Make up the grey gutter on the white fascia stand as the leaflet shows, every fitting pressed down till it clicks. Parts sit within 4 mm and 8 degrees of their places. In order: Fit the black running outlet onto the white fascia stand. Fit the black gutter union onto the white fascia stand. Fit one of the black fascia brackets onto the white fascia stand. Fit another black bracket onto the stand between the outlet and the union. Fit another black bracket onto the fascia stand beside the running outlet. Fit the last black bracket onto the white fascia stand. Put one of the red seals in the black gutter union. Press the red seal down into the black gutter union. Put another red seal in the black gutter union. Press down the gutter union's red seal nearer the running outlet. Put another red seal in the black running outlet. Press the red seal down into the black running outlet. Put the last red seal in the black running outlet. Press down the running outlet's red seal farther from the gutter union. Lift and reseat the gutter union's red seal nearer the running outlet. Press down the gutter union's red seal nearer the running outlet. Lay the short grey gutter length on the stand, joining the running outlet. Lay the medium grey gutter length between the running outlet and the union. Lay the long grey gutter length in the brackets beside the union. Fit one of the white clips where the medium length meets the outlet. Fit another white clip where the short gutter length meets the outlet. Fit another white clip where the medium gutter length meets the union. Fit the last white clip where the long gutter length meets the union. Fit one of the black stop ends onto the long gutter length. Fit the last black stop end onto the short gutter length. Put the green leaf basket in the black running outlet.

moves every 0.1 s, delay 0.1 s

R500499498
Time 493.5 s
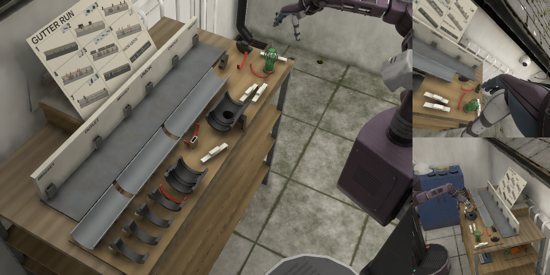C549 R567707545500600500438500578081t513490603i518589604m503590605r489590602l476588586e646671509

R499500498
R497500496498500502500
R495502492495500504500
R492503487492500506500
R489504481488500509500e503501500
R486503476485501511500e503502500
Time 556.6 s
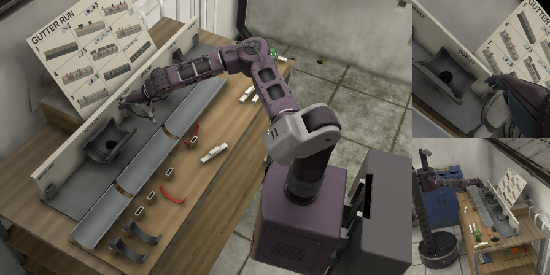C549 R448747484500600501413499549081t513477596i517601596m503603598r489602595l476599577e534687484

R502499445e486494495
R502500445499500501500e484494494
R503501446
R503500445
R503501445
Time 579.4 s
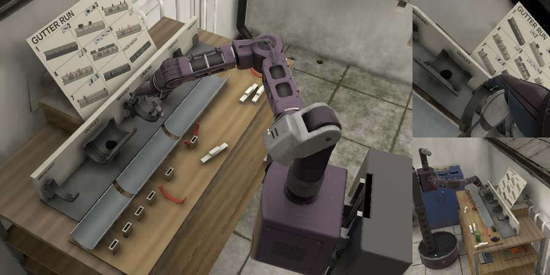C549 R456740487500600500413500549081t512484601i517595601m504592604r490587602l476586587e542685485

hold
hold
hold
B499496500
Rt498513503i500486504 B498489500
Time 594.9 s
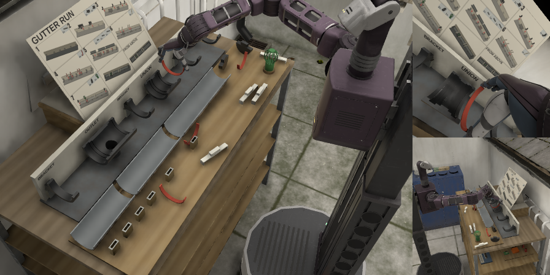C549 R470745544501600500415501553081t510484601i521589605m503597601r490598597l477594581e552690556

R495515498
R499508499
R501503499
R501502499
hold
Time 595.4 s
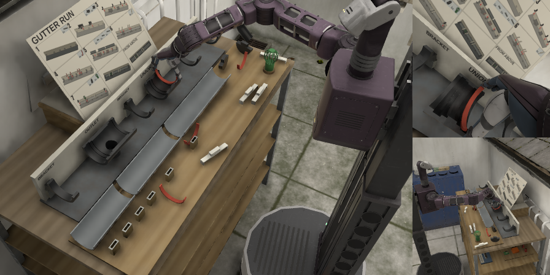C549 R468751543500600500415500553081t510484601i521589605m503597601r490598597l477594581e550693555

Rt500499500i500498501
hold
Ri501498501
R500500500501500500500
R500499501502502502500
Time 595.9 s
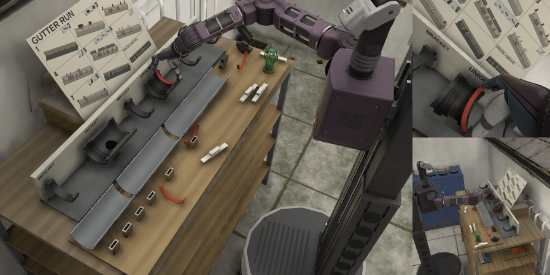C549 R468751543500600500415500553081t510482600i521587605m503597601r490598597l477594581e550693555

R499499502503503503500
R499499502502502502500t501501501
R500501500
R500504500i500499500m500503499
R500506500
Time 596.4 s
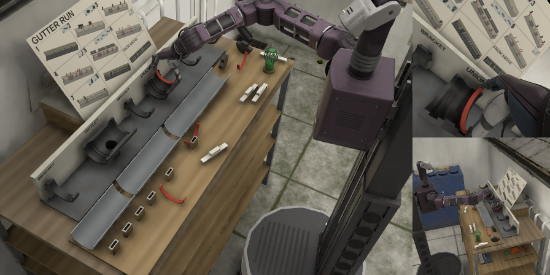C549 R467751544496600503417495555081t511482600i522586605m504596601r490598597l477594581e550693555

R500507500m500501499
R499508500
R499508500
Ri500498501
R500502499m500504499
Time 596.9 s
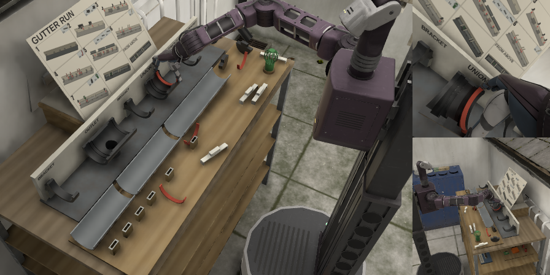C549 R467753544496600504417495556081t511481600i522585606m503593601r490598597l477594581e550694555

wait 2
Rt500501501m500502499
R499502500t500501500i500499500m500501499
Rt500499499i500501499r500501499
R500501499t500497498i500504499m500504498r500504498l500503497
R500499499t500496497i500505498m500506497r500503498l500504496
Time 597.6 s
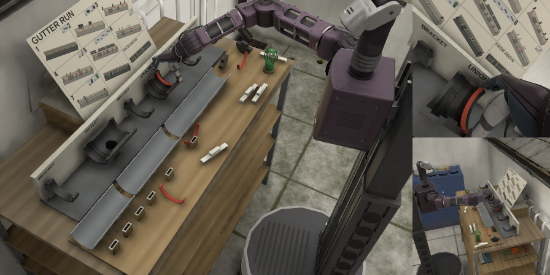C549 R467754544496600503417495556081t511480599i522586605m503593601r490598597l477594581e550695555

R499496498499499499500i500503499r500499501
R499487493496495496500m500506497r500496502
R500479486492492493500m500507497
R508483484490493492500m501507497r500498501
R518493485489497492500t502501500i499505497m501502500
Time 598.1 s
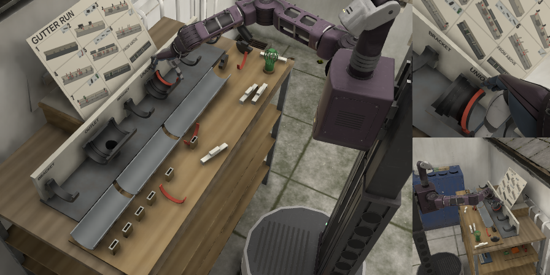C549 R468748541504600495413505549081t511477596i522590604m503599598r490597598l477596580e550692555

R524505488488500492500t502503502i498506497m500497504l499501499e511498510
R523513489489500492500t502504502i497505497m500496504l499500500e508504508
R515517492492500494500t501504502l499499501e505510505
R507517496496500497500i498501499e502509502
R503512498498500499500t499502501
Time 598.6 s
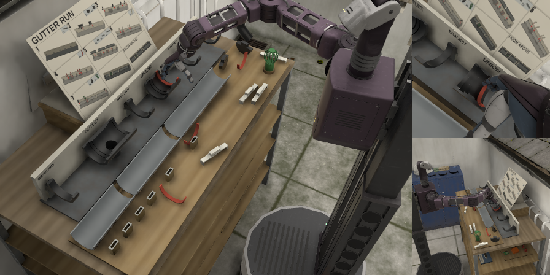C549 R478754535516596478415525546081t513481598i519595601m503597601r490597598l477594581e554694558

R502507498
hold
hold
R500500499
hold
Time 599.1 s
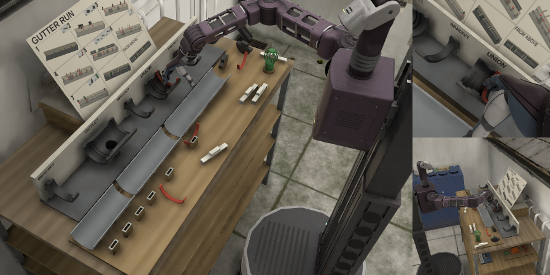C549 R478757535516596477415526545081t512482599i518596600m503596601r490597598l476594581e554695558

Rt501500500
hold
R500501498
R500504498
R501506498
R502509499
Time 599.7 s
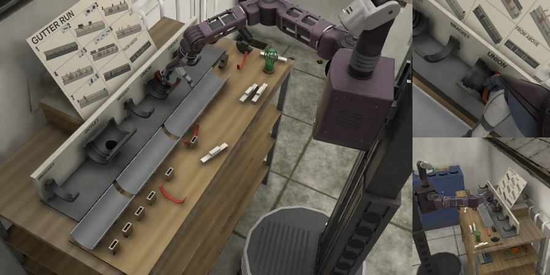C549 R478757535516596477415525545081t513483599i518596600m503596601r490597598l476594581e553696558

R502511500
R502513500m498501501
R503514500
R503516499m498501502
R504518499499500497500
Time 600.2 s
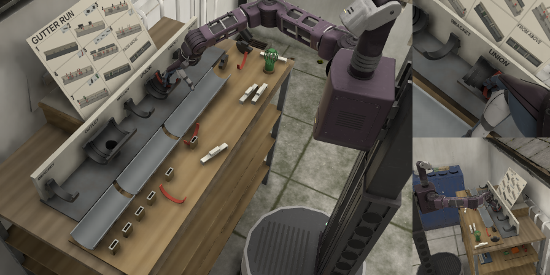C549 R478760535514596478414523545081t513483599i518596600m504596600r490597598l476594581e554697558

R503519499m498501502
Rm498501503
Rm497501504
R502517500m497501504
R502516500m497501504
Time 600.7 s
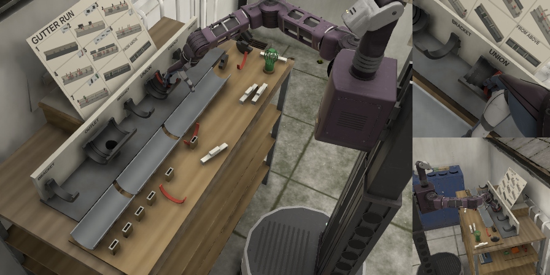C549 R478761535511597480413520546081t513483599i518596600m504596599r490597598l476594581e554698559

R501509500
R501501500
R500497500
R500494500m497502501
R500494500
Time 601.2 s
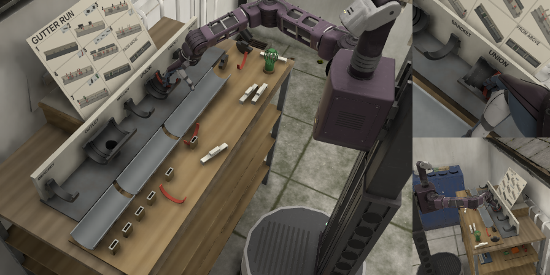C549 R478759535514597479414523545081t513483599i518596600m504596603r490597598l476594581e554697559

R501495499m499501499
Rm501499498
Rm502499498
hold
hold
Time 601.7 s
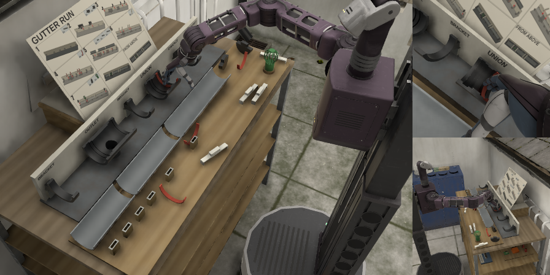C549 R478758535517596477415526545081t513483599i518596600m503597602r490597598l476594581e554697558

hold
hold
R501499498
R502499498
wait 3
R500493498t499511505i500490505m500488504r500489504l500491506
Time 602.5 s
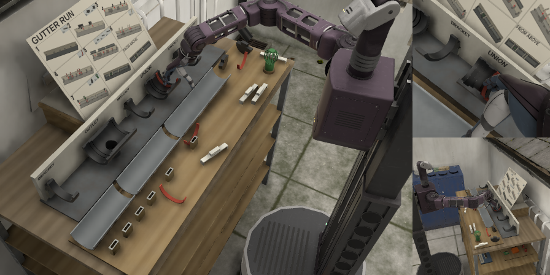C549 R479758535517596477415526545081t513483599i518596600m503597601r490597598l476594581e554696559

R500486498
R499482499502500501500t500510504i500489504m500489503r500490503
R497481501504500502500t500503501i500498501m500501501l500497502e500486499
R491483503507500505500t501520504i499490503m500496501r500497500l500498501e497489497
R486485506510500507500t500499500i500498500m500498500e497491496
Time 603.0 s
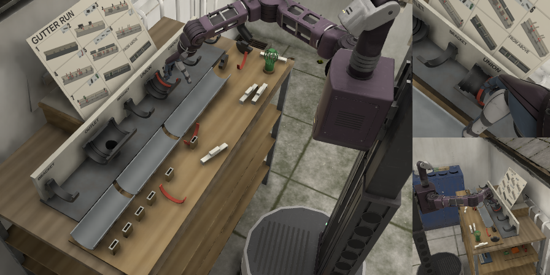C549 R477750536515597481414522546080t512494604i518586605m503587606r490585602l477584588e554693558

R485491509512501507500i500498500
R487497512512502505500t500501500i500501500
R488500513511503505500t501526501i500492501m500495500
R490501513510503504500t500503501i500504499m500499500
R494503507507502502500t500513500i500496500m500495500
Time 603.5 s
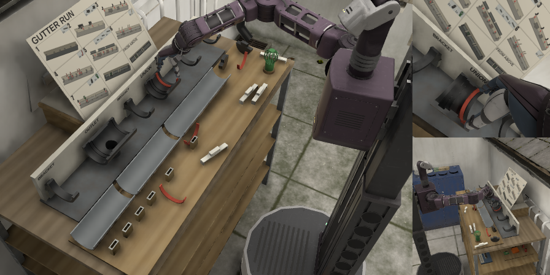C549 R469747542504600500414503551056t513510607i517577608m503581606r490583602l477583588e551690555

R498505502503501501500t500485498i500506498m500503500
R501505499
R501505499t500486498
R501504499
R501504499t500498499
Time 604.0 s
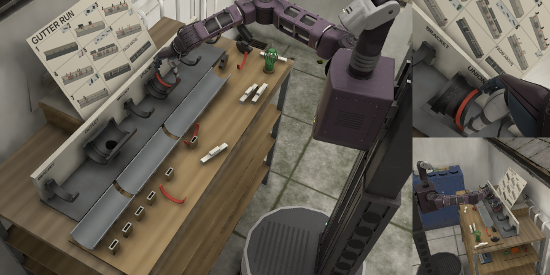C549 R468750544503600505415500553074t513497605i517582606m503583606r490583602l477583588e549692554

R501504499
R501505498
R501505498
R500505499
Rt501503501
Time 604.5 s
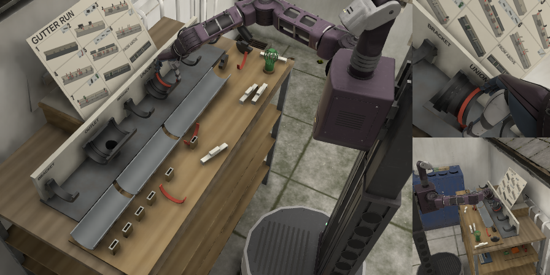C549 R468752544503600504415500553078t512492604i518583605m503583606r490583602l477583588e549693554

Rt501505501
Rt501506501
Rt501507501
Rt502501501i500506499m500506500r500507500l500505497
R500498500t502492497i500514495m500513496r500514496l500511493
R500496499t502491495i500512495
R500495499t501491494i500506496r500507497
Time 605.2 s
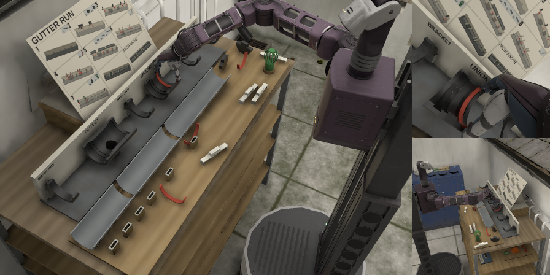C549 R468752544503600505415500553081t513490603i518590604m503589605r490590601l477588586e549693554

R501494497499500500500t499496497i500505497
R500493492495497500500t499499500
R500493487491495499500
R508495486489496496500
R518498487488499493500
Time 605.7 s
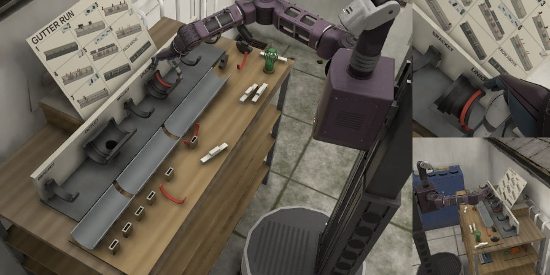C549 R468750541503600498413504549081t513483599i517594602m503596602r490597598l477594581e550692555

R523506488488500492500e509501509
R522514489490500492500e509505508
R515518492493500494500e505506504
R507517495496500497500e501507501
R503512497498500499500e500507501
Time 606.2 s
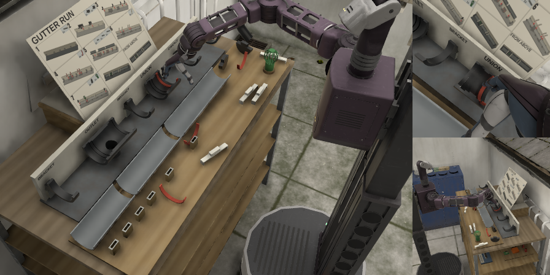C549 R478754535516597479414524546081t513483599i517594602m503596602r490597598l477594581e554694558

R501507498
R501503499
R501500499500500500500
hold
hold
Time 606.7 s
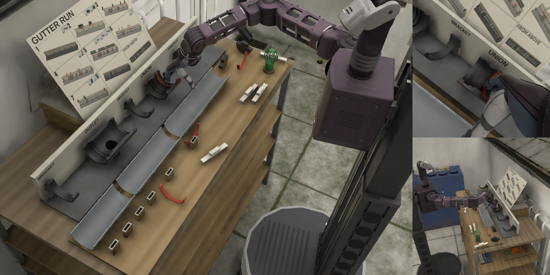C549 R479758535517596477415526545081t513483599i517594602m503596602r490597598l477594581e554696558

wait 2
R500492499t500511505i500491503m500488504r500488504l500492506
R500484499
R499481499502500501500m500489503r500489503
R497482500503500502500t500502501i501498500
R491483503507500505500t499500500
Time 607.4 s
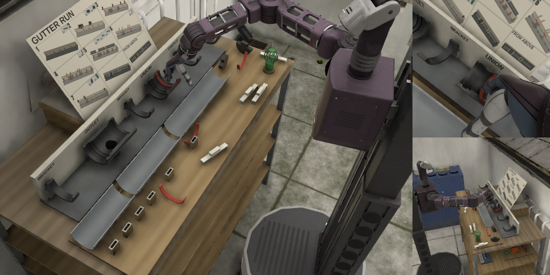C549 R478753535516596478415525546079t513492604i517582606m503585605r490586602l477586587e554694559

R486485506511500507500i500502499
R486491509512501507500t500503501l500503498
R487497512511502505500t500506502i500505499m500499500
R488500513511503504500t501516503i500499500m500496500
R489501513511503504500t500502501i500504499m500499500l500496503
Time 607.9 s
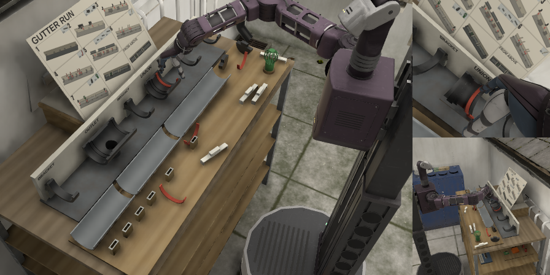C549 R471747540506600494414508550074t512495605i517580607m503583606r490584602l477588586e552691556

R494503507507502503500t500512501i500497501m500497500
R499505502t500493498i500502499m500502500l500499501
R501505499t500501500i500499500m500499500l500498501
R501504499t500491498i500503499m500503500
R500504499
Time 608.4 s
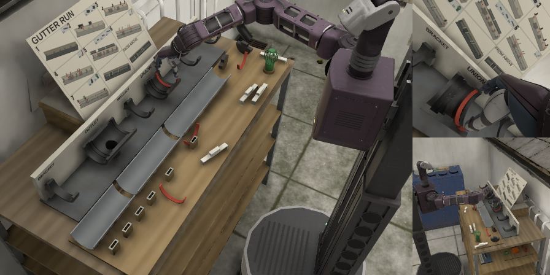C549 R468750544503600505415500553067t513501606i517581606m503581606r490584602l477585588e550692554

R500504499e499500499
R501504498e499499499
R502504498
R501505499t500499500
R501505499t501498500
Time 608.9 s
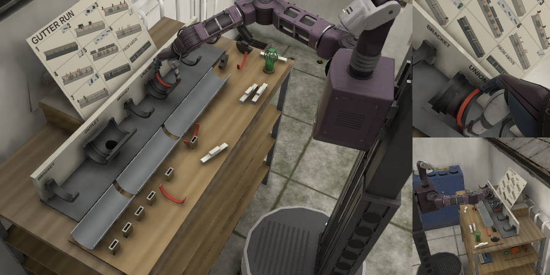C549 R468751544502600504415500552074t512497604i517583606m503583606r490584602l477583588e549692554

hold
Rt502498500
R501504499
hold
Rt503492498i500506498m500507499r500506500l500505497
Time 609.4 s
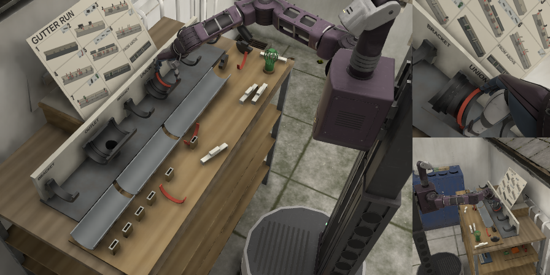C549 R468752544503600504415500553075t511496605i517583606m503583606r490584602l477583588e549692554

R501502499t503483493i500513494m500514496r500513496l500511493
R501500499t503482492m500512496
R501496499t500490495
R501494498499500501500t499500499
R499492493495497500500t500504502
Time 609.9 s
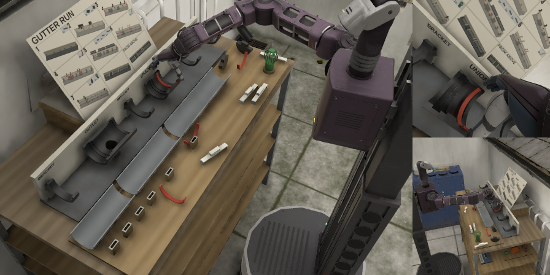C549 R468752544503600504415500552081t514478598i517596600m503596602r490597598l477594581e549692554

R499492487491495499500t500504501
R508494485489497496500t499501501
R518498487489499493500t499500500
R523506488489499492500
R523515489489500492500
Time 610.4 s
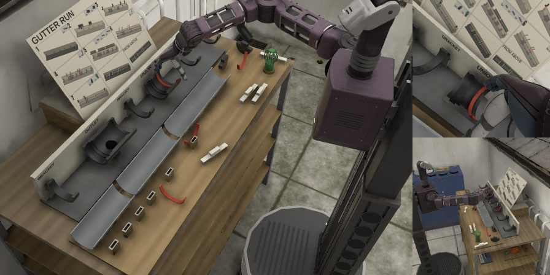C549 R473749538510599487413515547081t513482600i517596600m503597601r490597598l477594581e552692556

R516518492492500494500
R507516495496500497500
R503512497498500498500
R501508498e499501499
hold
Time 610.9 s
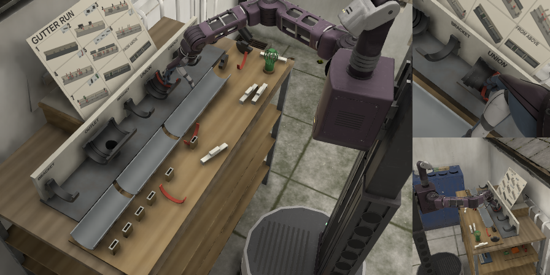C549 R479757535517596477415526545081t513482599i517596600m503597601r490597598l477594581e554696558

hold
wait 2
R500500497
R499501495
R499502496
R500503498
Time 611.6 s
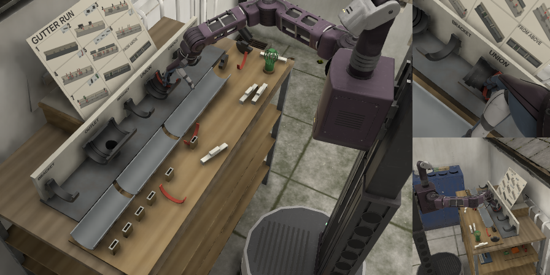C549 R478758534517596477415526545081t513482599i517596600m503597601r490597598l477594581e553696558

R502506499
R503509500
R504512501
R505515502
R504517502
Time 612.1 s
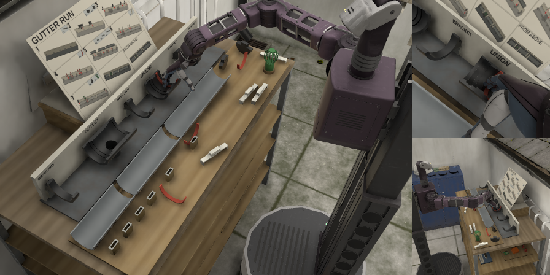C549 R478760534515596478414524545081t513482599i517596600m505597600r490597598l477594581e553697558

R504518502
R503518501m497500503
Rm496499504
R503516500m496498505
Rm495497506
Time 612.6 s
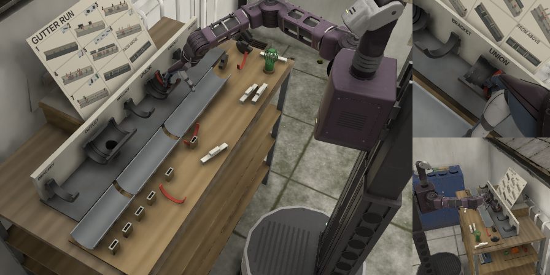C549 R479761535512597480413520546081t513482599i517596600m506599598r490597598l477594581e554698559

Rm495496506
R503514502
R504511504m495495505
R503507504
R502503502497501494500m494494504
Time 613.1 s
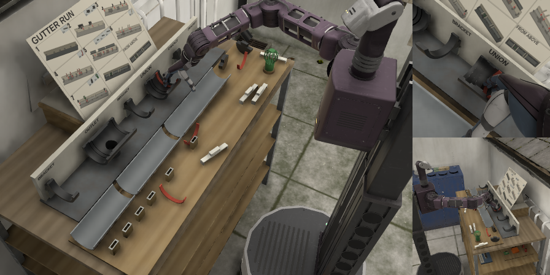C549 R479760535512597480413520545081t513482599i517596600m506599601r490597598l477594581e555698559

R501499501m493494503
R500495499m493494502
R500494497m496494501
R499494495m500500498
Rm502503497
